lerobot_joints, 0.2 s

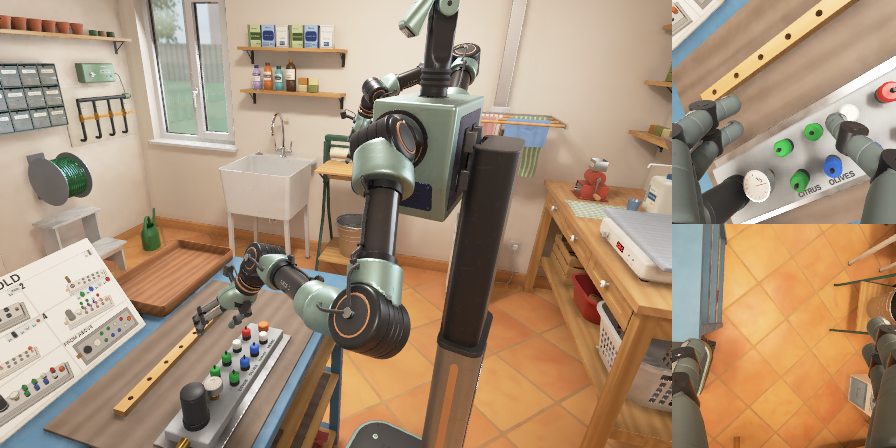R joints 1 119 137 -95 60 -59, 432 -368 444, 41 -15 -90, 32 -90 29, 126, tips 0 -75 146, 12 74 147, -12 74 147. L joints -30 45 128 14 -64 97, 399 379 158, 54 15 -83, -31 -88 -36, 68, tips 0 43 146, 12 -42 147, -12 -42 147. Torso joints 907. Base. Camera -192 910 745, 43 -81 -39, -88 -48 3
{"right_j1.pos": 1.2, "right_j2.pos": 119.0, "right_j3.pos": 137.0, "right_j4.pos": -94.8, "right_j5.pos": 60.4, "right_j6.pos": -58.6, "right_grip.pos": 100, "right_thumb_x.pos": 0.0, "right_thumb_y.pos": -74.9, "right_thumb_z.pos": 145.6, "right_index_x.pos": 11.5, "right_index_y.pos": 73.6, "right_index_z.pos": 146.7, "right_middle_x.pos": -11.5, "right_middle_y.pos": 73.6, "right_middle_z.pos": 146.7, "left_j1.pos": -30.3, "left_j2.pos": 44.9, "left_j3.pos": 127.5, "left_j4.pos": 13.7, "left_j5.pos": -63.5, "left_j6.pos": 96.8, "left_grip.pos": 54, "left_thumb_x.pos": 0.0, "left_thumb_y.pos": 43.2, "left_thumb_z.pos": 145.8, "left_index_x.pos": 11.5, "left_index_y.pos": -42.2, "left_index_z.pos": 146.7, "left_middle_x.pos": -11.5, "left_middle_y.pos": -41.7, "left_middle_z.pos": 146.9, "t1.pos": 907.4, "forward.pos": 0.0, "left.pos": 0.0, "turn_left.pos": 0.0}

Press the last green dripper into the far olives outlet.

{"right_j1.pos": 0.9, "right_j2.pos": 119.4, "right_j3.pos": 137.0, "right_j4.pos": -94.7, "right_j5.pos": 60.0, "right_j6.pos": -58.5, "right_grip.pos": 100, "right_thumb_x.pos": 0.0, "right_thumb_y.pos": -74.9, "right_thumb_z.pos": 145.6, "right_index_x.pos": 11.5, "right_index_y.pos": 73.6, "right_index_z.pos": 146.8, "right_middle_x.pos": -11.5, "right_middle_y.pos": 73.6, "right_middle_z.pos": 146.8, "left_j1.pos": -35.8, "left_j2.pos": 49.5, "left_j3.pos": 131.7, "left_j4.pos": 0.7, "left_j5.pos": -56.1, "left_j6.pos": 113.8, "left_grip.pos": 55, "left_thumb_x.pos": 0.0, "left_thumb_y.pos": 44.3, "left_thumb_z.pos": 146.1, "left_index_x.pos": 11.5, "left_index_y.pos": -43.1, "left_index_z.pos": 146.7, "left_middle_x.pos": -11.5, "left_middle_y.pos": -42.6, "left_middle_z.pos": 146.9, "t1.pos": 907.4, "forward.pos": 0.1, "left.pos": -0.1, "turn_left.pos": 0.0}
